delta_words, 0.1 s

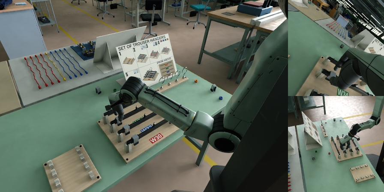R -112 609 596, 0 100 0, -52 0 85, 15, tips 19 31 149, 21 76 150, 8 54 76, -14 52 69. Base. Camera 709, 1 63 77, 100 -2 0

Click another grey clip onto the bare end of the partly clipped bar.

R right 22 up 20 away 13 cw 6 open 8t500496500i499508500m500499506r500499506 B500500500
